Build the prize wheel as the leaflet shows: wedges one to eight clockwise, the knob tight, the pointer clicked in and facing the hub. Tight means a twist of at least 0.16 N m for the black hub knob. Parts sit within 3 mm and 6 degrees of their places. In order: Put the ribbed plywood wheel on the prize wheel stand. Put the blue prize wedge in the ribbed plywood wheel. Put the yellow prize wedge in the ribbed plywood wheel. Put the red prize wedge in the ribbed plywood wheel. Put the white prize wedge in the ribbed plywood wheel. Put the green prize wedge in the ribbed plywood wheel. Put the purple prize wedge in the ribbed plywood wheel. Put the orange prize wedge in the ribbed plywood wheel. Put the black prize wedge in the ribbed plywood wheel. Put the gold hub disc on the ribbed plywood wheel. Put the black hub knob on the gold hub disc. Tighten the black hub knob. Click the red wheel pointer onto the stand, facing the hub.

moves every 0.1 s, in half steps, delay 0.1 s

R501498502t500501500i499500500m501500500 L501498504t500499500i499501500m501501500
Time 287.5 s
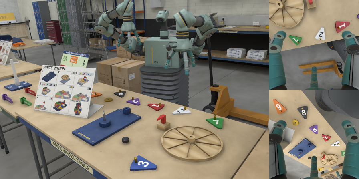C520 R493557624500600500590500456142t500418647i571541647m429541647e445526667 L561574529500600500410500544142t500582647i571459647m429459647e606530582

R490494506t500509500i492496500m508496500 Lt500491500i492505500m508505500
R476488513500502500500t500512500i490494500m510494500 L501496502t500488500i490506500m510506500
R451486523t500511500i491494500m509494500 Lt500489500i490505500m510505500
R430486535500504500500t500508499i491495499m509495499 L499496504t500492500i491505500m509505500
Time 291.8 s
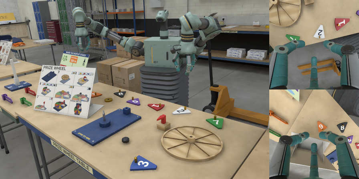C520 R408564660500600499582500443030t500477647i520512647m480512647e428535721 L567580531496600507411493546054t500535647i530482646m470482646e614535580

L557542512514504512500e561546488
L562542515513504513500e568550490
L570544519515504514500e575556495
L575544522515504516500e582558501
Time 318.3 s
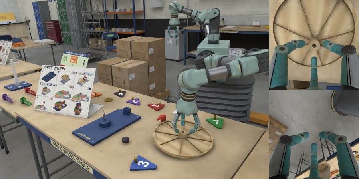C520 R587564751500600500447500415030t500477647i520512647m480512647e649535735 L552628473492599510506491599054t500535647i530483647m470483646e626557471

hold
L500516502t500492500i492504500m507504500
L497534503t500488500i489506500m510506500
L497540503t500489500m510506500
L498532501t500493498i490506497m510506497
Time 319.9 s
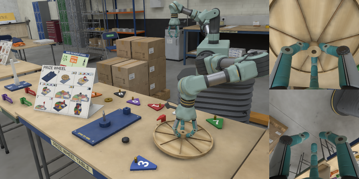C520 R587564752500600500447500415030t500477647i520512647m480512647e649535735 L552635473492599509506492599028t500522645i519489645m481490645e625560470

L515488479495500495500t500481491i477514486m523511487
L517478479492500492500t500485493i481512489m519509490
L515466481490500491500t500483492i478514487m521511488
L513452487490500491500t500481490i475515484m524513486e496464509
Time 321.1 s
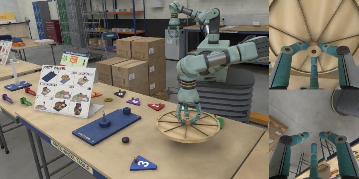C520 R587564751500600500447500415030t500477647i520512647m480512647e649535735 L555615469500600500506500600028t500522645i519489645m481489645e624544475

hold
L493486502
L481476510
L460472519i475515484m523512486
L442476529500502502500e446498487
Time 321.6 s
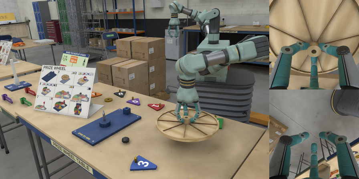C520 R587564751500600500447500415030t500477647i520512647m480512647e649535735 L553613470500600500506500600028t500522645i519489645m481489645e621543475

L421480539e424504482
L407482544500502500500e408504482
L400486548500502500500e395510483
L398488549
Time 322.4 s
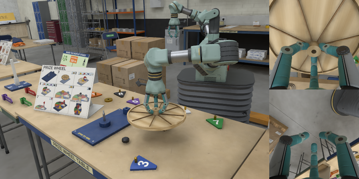C520 R587564751500600500447500415030t500477647i520512647m480512647e649535735 L520609485500600500508500600028t500522645i519489645m481489645e589546471

L402496548500502502500e390540513
L407496545500504502500
L418496542
L430496537e422526524
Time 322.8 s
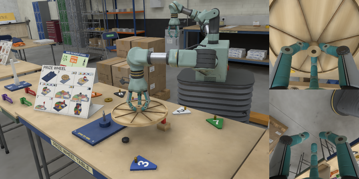C520 R587564751500600500447500415030t500477647i520512647m480512647e649535735 L502609494500600499510501600028t500522645i519489645m481489645e569552473

L437494530
L437494530e439476541
L428494536501502502500e433448558
R504498501 L417494544
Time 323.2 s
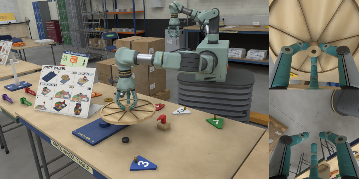C520 R587564751500600500447500415030t500477647i520512647m480512647e649535735 L487609500500600499510501599028t500522645i519489645m481489645e553550481

L408496548
L404498549501504502500
L411498546
L422498541
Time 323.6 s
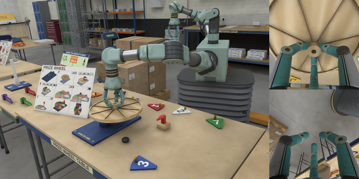C520 R587564751500600500447500415030t500477647i520512647m480512647e649535735 L470610508501600500511500599028t500522645i519489645m482489645e537545497

L439500533499502504500
L455502526
L472502516
L486500509
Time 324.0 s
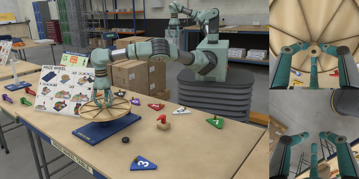C520 R587564751500600500447500415030t500477647i520512647m480512647e650535735 L459612514500600499512501599028t500522645i519489645m482489645e528545506

L495496505
L500494502
hold
hold
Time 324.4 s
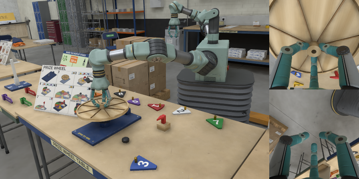C520 R587564751500600500447500415030t500477647i520512647m480512647e650535735 L457612515500600500512501599028t500522645i519489645m482489645e528546507

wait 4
L504494501
Li475516484m523513487
hold
L504494499
hold
hold
L504498501t501481490m522512487
L502502500502500500500
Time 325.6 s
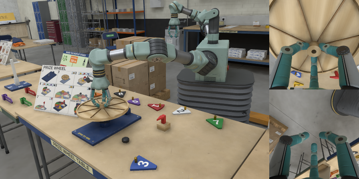C520 R587564751500600500447500415030t500477647i520512647m480512647e649535735 L457612515499600500512501599028t500522645i519489645m482489645e528545507

L502506499
L502506499
L504508501
L504508501
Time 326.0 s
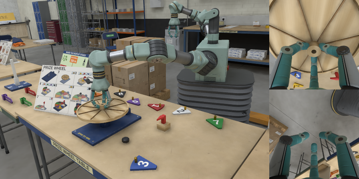C520 R587564751500600500447500415030t500477647i520512647m480512647e649535735 L457614515499600500512500599028t500522645i519489645m481489645e528547507

L504508501
L504508501
L502508500
L502508500
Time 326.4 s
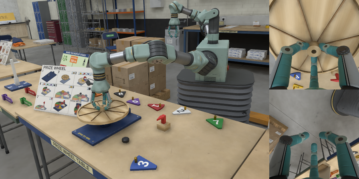C520 R587564751500600500447500415030t500477647i520512647m480512647e649535735 L457616515499600500513500599028t500522645i519489645m481489645e527548506

L502508500
L504508501
L504508499
hold
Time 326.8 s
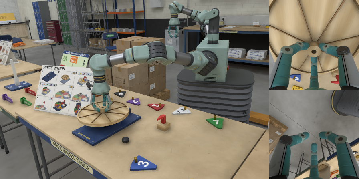C520 R587564751500600500447500415030t500477647i520512647m480512647e649535735 L457619515499600500512500599028t500522645i519489645m481489645e527548506

hold
Lt501480490i474516483m523513487
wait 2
L502510500
L502524500
L502536500
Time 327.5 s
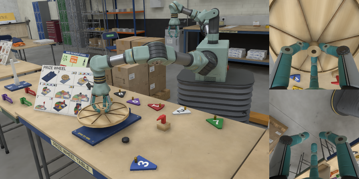C520 R587564751500600500447500415030t500477647i520512647m480512647e649535735 L457621515499600500512500599028t500522645i519489645m481489645e527550506

L502538499498500501500
L502530499t501481491i475516484m522512487e495524497
L502522499e494520499
L502510499
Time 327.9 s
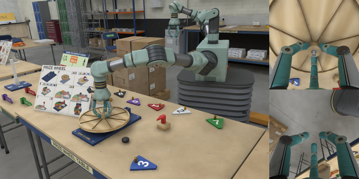C520 R587564751500600500447500415030t500477647i520512647m480512647e649535735 L457627515499600499512501599028t500522645i519489645m481490645e526553505

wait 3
Lt500490496i487508494m511506495
Lt500501500i499500500m501500500
L502494500t500501500i501499500m499499500
L502490500t500502500i502499500m498499500
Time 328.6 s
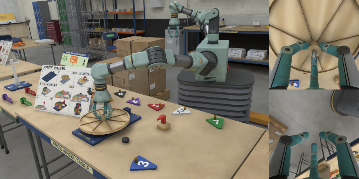C520 R587564751500600500447500415030t500477647i520512647m480512647e649535735 L457629515499600499512501599031t500525646i521489646m480489646e526554505

L502484500t500503500i503498500m497498500
L504476499t500505500i504497500m495497500
L504468499500498500500t500505500i504497500m495497500
L505460497500496500500i503498500
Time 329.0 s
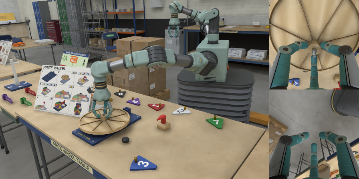C520 R587564751500600500447500415030t500477647i520512647m480512647e649535735 L457626515499600499512501599039t500528646i524487646m476487646e526553505

L510448484500492500500
L521440466500486498500m499499501
L536446437500482498500
L550458413500478500500
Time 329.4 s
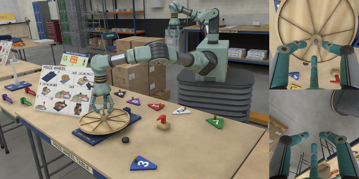C520 R587564752500600500447500415030t500477647i520512647m480512647e649535735 L460616509499600500504500600045t500531646i526485646m473485647e531548502

L558476397500476500500i501499500
L559488393500476500500
L561496393500476498500e551522442
L558498395500476498500e550528446
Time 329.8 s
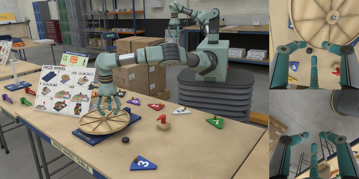C520 R588564751500600500447500415030t500477647i520512647m480512647e649535735 L469613492499600500491500600046t500531646i527484646m473485647e539548493

L558498395500476498500
L559498393498476500500
L561502393498476500500
L561506393498476500500
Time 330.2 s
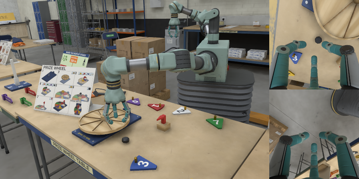C520 R587564751500600500447500415030t500477647i520512647m480512647e649535735 L480613473499600500476500597046t500531646i527484646m473485647e549553483

L560512395500476498500
L560520395499476498500
L557532401499476498500
L553544410498476500500
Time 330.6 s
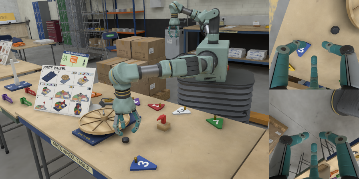C520 R587564751500600500447500415030t500477647i520512647m480512647e649535735 L490617453500600501461499592046t500531646i527484646m473485647e556558477

L543554426498478500500
L533558446498482500500
L522554468498488500500
L512546484500492500500
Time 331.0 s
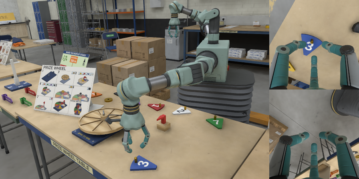C520 R587564751500600500447500415030t500477647i520512647m480512647e649535735 L497627440500600500449500586046t500531646i527484646m473485647e559565474

L506532493
L504518499
L504506501
hold
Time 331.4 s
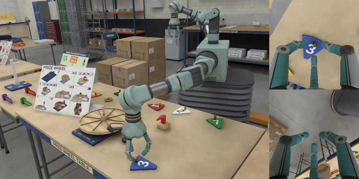C520 R587564751500600500447500415030t500477647i520512647m480512647e649535735 L498633438500600501447499585046t500531646i527484646m473485647e559569474

hold
hold
L502514500t500493501i493504501m508504500
L502532500498500500500t500489501i490506501m511506500
L504538501t500489500i490506500m511506500
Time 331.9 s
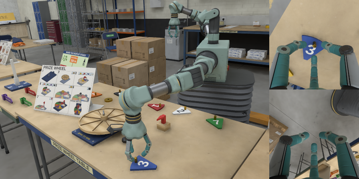C520 R587564751500600500447500415030t500477647i520512647m480512647e649535735 L498636438500600500447500585035t500525647i523487647m478487647e559570473

L504530501t500487500i488507500m511507500
L504516501t500496499i495503498m505503498
Lt500487494i483510491m516509491
Lt500495500i495503500m504502500
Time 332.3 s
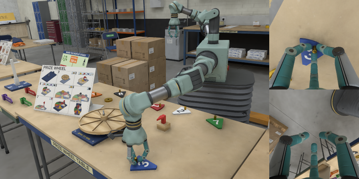C520 R587564751500600500447500415030t500477647i520512647m480512647e649535735 L498641438500600500447500585010t500514645i511493645m489494645e558572473

Lt500490496i488507494m512507494
Lt500480489i477514483m523513483
Lt500474482i469518472m531518472
Lt500477485i473516476m527516477
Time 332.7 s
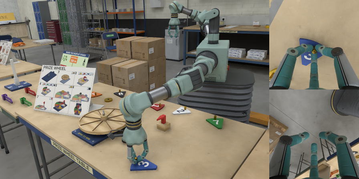C520 R587564751500600500447500415030t500477647i520512647m480512647e649535735 L498641438500600500447500585005t500511645i509494645m492495645e558572473

Lt500479486i474516478m525515479
hold
hold
hold
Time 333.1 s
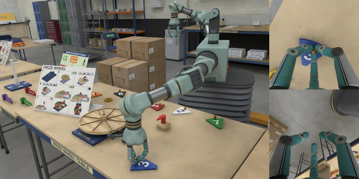C520 R587564751500600500447500415030t500477647i520512647m480512647e649535735 L498641438500600500447500585005t500511645i509494645m492495645e558572473

Lt500478486i473517477m527515478
hold
L501494502500498500500
L501480502500494500500
L503466503500488500500
L503454503500472502500
L502450509501456502500
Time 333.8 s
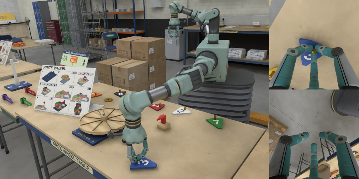C520 R587564751500600500447500415030t500477647i520512647m480512647e649535735 L498638438500600500444500583005t500511645i509494645m492495645e558571473

L497446520501440502500
L495446530500428502500e511480497
L490450541500422502500e515480497
L486456548499420504500
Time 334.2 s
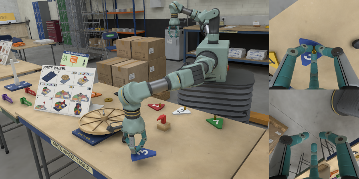C520 R587564751500600500447500415030t500477647i520512647m480512647e649535735 L497629441499600500419499559005t500511645i509494645m492495645e560566473

L485464554500420502500
L484472558500420502500i474518477
L483480562500420502500
L481484563499420504500
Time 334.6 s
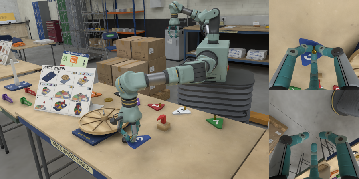C520 R587564751500600500447500415030t500477647i520512647m480512647e649535735 L493622452498600498400498506005t500511645i509494645m492495644e562563473

L481488563500418502500
L481492563500418502500
L481494563498420501500e480532506
L481496563498422501500
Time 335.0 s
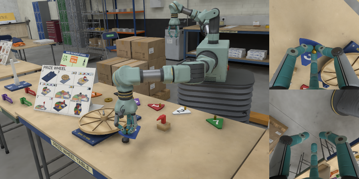C520 R587564751500600500447500415030t500477647i520512647m480512647e649535735 L489621462498600496408497461005t500511645i509494645m492495644e560564473

L484498558498426501500
L487498553498432500500e474494514
L485498552498434500500e475472519
L482496557498430501500e470462524
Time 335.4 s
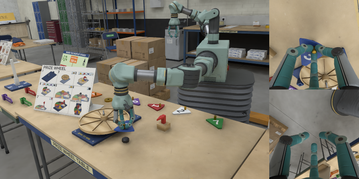C520 R587564751500600500447500415030t500477647i520512647m480512647e649535735 L486621473500600494436495423005t500511645i509494645m492495644e556568475

L481498561500424502500
L481500561500422500500
L482500559500424500500
L483502552498432500500
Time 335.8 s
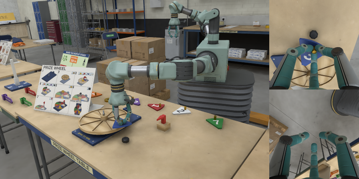C520 R587564751500600500447500415030t500477647i520512647m480512647e649535735 L481621485504600493483494402005t500511645i509494645m492495644e548560481

L487502544498446500500
L489506538500460500500
L492506533502472500500
L495506521
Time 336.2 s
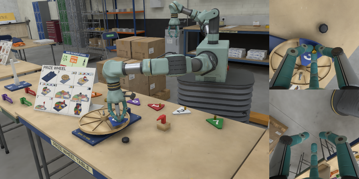C520 R587564751500600500447500415030t500477647i520512647m480512647e649535735 L479622493507600493514492401005t500511645i509494645m492495644e544558484

L499504512
L501500504500500502500
hold
hold
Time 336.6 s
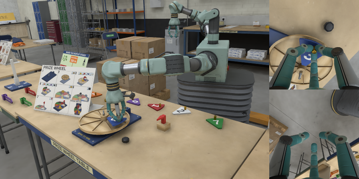C520 R587564751500600500447500415030t500477647i520512647m480512647e649535735 L478624496507600494520493402005t500511645i509494645m492495644e543558486

hold
L502506500500498500500
L501514502500496498500i473518476
L501516502
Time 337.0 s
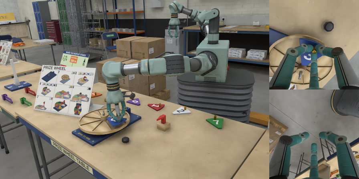C520 R587564751500600500447500415030t500477647i520512647m480512647e649535735 L478624496506600494521493402005t500511645i509494645m492495644e543558485

L500510502
L497506503
L497502503501500502500
L499502504505500505500
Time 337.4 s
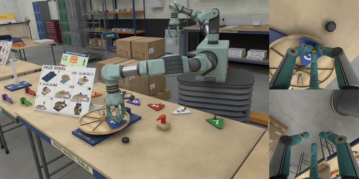C520 R587564751500600500447500415030t500477647i520512647m480512647e649535735 L477627496507600494522493403005t500511645i509494645m492495644e542559486

L502506500506500508500
L505508497508500510500
L507506498508500510500
hold
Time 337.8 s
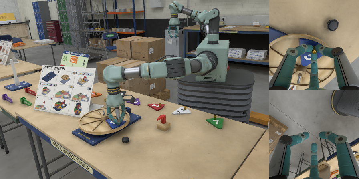C520 R587564751500600500447500415030t500477647i520512647m480512647e649535735 L477628496503600498522498403005t500511645i509494645m492495644e544561484

hold
L502498499
hold
hold
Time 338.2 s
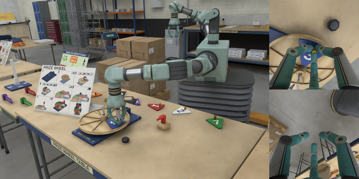C520 R587564751500600500447500415030t500477647i520512647m480512647e649535735 L477629496501600500522500402005t500511645i509494645m492495644e546563482

hold
hold
hold
L502500499
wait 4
Le495490505
Le496480507
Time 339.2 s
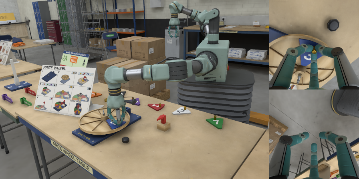C520 R587564751500600500447500415030t500477647i520512647m480512647e649535735 L477629496501600500522500402005t500511645i509494645m492495644e546563482

Le493472511
Le493474511
Lt500487493i484512488m516509489e493476511
L502496499t500499499i498501499m502501499
